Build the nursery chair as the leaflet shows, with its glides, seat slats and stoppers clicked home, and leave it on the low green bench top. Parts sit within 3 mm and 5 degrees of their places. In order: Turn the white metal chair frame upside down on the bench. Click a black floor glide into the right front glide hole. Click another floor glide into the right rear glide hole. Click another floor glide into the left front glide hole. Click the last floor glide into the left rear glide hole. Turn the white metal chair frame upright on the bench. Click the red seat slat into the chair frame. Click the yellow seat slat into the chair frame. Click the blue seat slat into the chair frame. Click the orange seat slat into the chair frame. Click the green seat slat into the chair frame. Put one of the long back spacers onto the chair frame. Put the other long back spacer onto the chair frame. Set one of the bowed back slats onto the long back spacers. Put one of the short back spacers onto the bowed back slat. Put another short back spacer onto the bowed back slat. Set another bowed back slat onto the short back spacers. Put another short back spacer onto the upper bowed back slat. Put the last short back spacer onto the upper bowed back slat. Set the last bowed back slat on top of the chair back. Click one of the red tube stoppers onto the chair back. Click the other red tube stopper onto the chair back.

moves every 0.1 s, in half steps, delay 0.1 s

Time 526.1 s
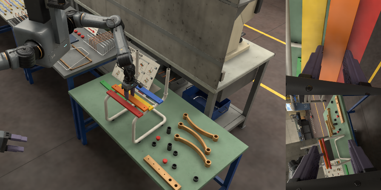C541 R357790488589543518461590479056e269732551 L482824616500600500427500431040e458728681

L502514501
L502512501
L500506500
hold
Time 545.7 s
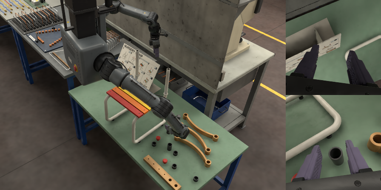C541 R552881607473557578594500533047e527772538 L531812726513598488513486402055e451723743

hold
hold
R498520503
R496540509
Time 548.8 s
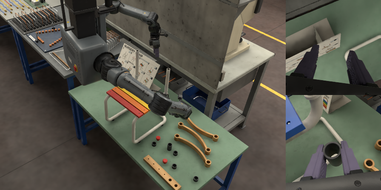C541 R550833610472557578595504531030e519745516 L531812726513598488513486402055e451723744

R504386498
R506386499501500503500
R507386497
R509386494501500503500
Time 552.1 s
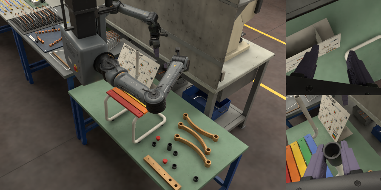C541 R541768628473558577594500533030e514735511 L531812726513598488513486402055e451723743

R500554500
R500560500
R500564500
R500564500
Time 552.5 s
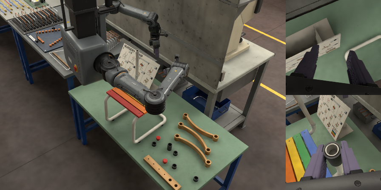C541 R541781628473558577594500533030e514737511 L531812726513598488513486402055e451723743

R500562500
R500564500
R500564500
R500562500
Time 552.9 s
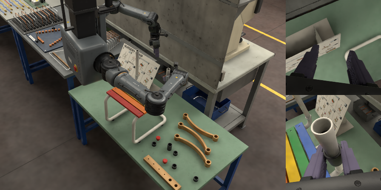C541 R541795628473558577594500533030e515740512 L531812726513598488513486402055e451723743

R500562500
R500562500
R500558500e512504510
R498552499
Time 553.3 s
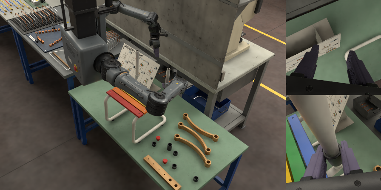C541 R541809628473558577594500533030e517742514 L531812726513598488513486402055e451723743

R498538499
R498526499
R500512500
hold
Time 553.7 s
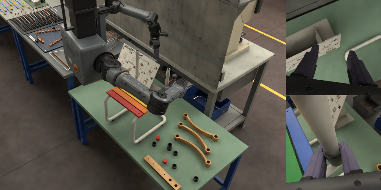C541 R541814628473557577594500533030e519743515 L531812726513598488513486402055e451723743

hold
R498504499498500499515
hold
hold
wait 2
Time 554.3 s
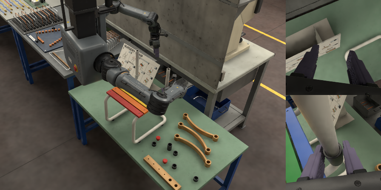C541 R541815628473558577594500533045e519743515 L531813726513598488513486402055e451723744

R502500501500500500500
hold
hold
hold
R507488478
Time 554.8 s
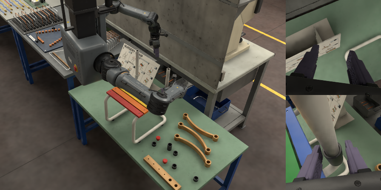C541 R541815628473558577594500533045e519743516 L531812726513598488513486402055e451723743

R515480455500500500503
R524486437501502503500
R529502426498504506500
R529534421496506509500
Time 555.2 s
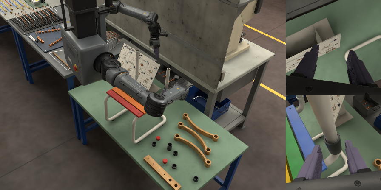C541 R545812617473557577595501532045e513742510 L531812726513598488513486402055e451723744

R528566420498506511500
R521586423498506511500
R514594426497504508500
R509596430
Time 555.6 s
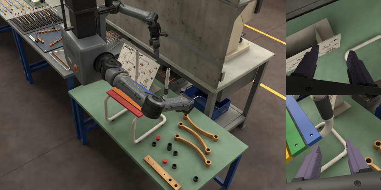C541 R550827600472557577596509528048e513744510 L531812726513598488513486402055e451723744

R504598434
R501602439
R499604442500500496500
R496604443502498494500
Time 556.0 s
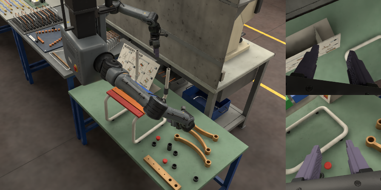C541 R551849585472557577596510528048e517751515 L531812726513598488513486402055e451723743

R496604443503496492500
R497602448501496491500
R496594455501496491500
R494572468501496491500
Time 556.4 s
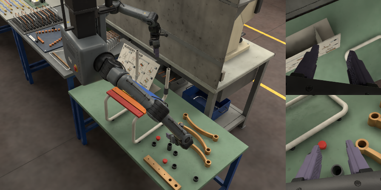C541 R550872573472557577595504531048e519765522 L531812726513598488513486402055e451723743

R496550481500498493500
R500526493
hold
R502500501500500500500
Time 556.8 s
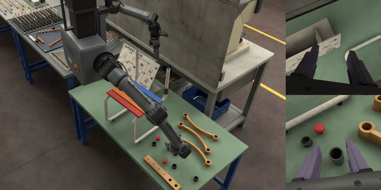C541 R549881569473558577595500533048e518771525 L531812726513598488513486402055e451723743

hold
hold
R501518506
R501538510
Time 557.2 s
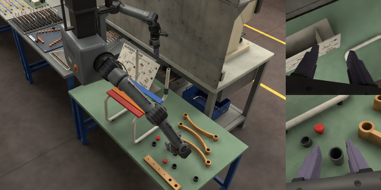C541 R550881569473558577594500533048e518773526 L531812726513598488513486402055e451723743

R497544512
R496540509
R498524503
hold
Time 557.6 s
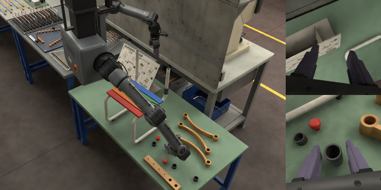C541 R549890572473557577594500533048e517782532 L531812726513598488513486402055e451723743

hold
R500500500500500500460
R500500500500500500460
R500500500500500500460
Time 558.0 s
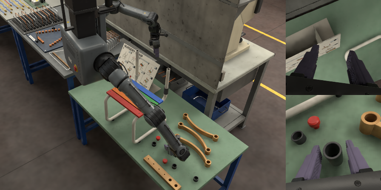C541 R549890572473557577594500533048e517782532 L531812726513598488513486402055e451723743

hold
R500500500500500500462
hold
hold
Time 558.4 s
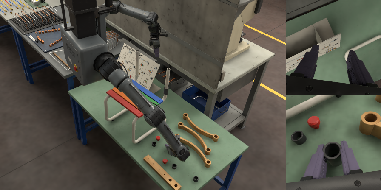C541 R549890572473557577594500533029e517782532 L531812726513598488513486402055e451723743

hold
R500476500 L507492512505500492500
R502448501 L514482526511500483500
R501424503500498500500 L523472538513500475500
R496410509500496500500 L527466543516500472500
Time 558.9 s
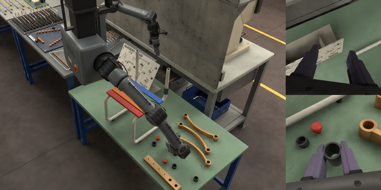C541 R549880572473558577594500533029e519770525 L534809731524597495512492401055e446721747

R489398521500494500500 L520470539515500476500
R483390530502490501500 L514480526511500483500
R479386532502488501500 L509490513506500490500
R479384536500490500500 L504496505
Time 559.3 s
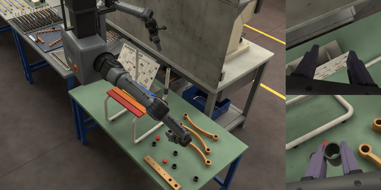C541 R546857578469558576592499538029e517751515 L537804737537593503511498401055e441720750

R478386538500490500500
R478386538501488503500
R478386541501486503500
R478388541500486500500
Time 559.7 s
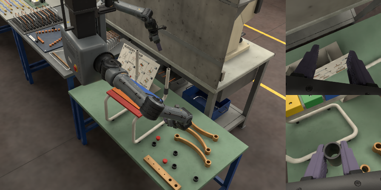C541 R541832586463558573589499545029e509743507 L537804737537593503511499401055e441720750

R477388543500488500500
R476390544500488500500
R476390549502486501500
R475392550501486503500
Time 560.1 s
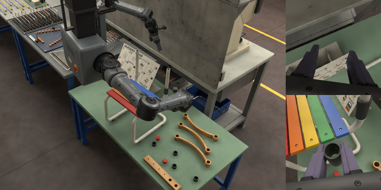C541 R535808596457559569584499554029e506740505 L537804737537593503511499401055e441720750

R473396554499484502500
R470398557500484500500
R468400560502484501500
R466402564502484501500e534476529
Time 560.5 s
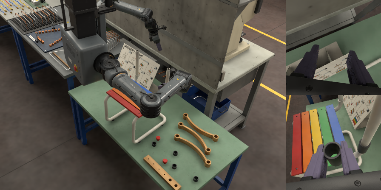C541 R529785609449559563578499563029e511738508 L537804737537593503511499401055e441720750

R466408568500482500500e543464537
R465414573500480500500
R461420579502480501500
R459428586502480501500
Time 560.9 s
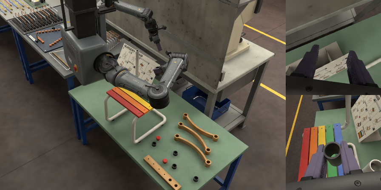C541 R521765625441559555568499574029e521729519 L537804737537593503511499401055e441720750

R460436591502478501500
R460444596502478501500
R461452601502478501500
R465462603502478501500
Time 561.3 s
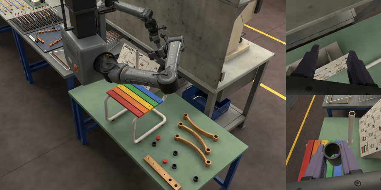C541 R512753646432559544554500584029e533721539 L537804737537593503511499401055e441720750

R468470601501480503500
R473474597501482503500
R480482575502486501500
R488488552502490501500
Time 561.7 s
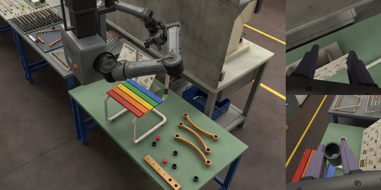C541 R506747666425558533541500591029e539715564 L537804738537593503511499401055e441720750

R495494526
hold
hold
hold
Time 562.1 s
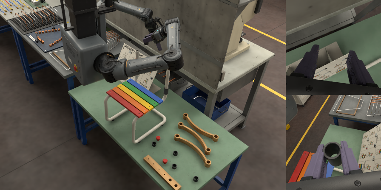C541 R505746670425557532539500592029e539714568 L537804737537593503511499401055e441720750

hold
B505500502
B511499506
B512498506
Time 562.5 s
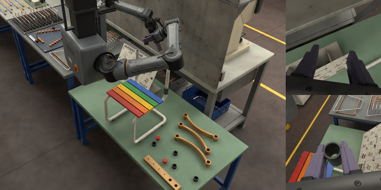C541 R506746671424557532539500592029e541714569 L538804739537593503512499401055e442720751

hold
hold
hold
hold
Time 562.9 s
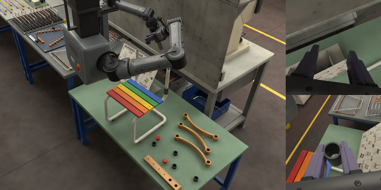C541 R508746672424557531538500592029e543714570 L539804740537593503513499401055e443720752

hold
hold
hold
R500502500 L500502500
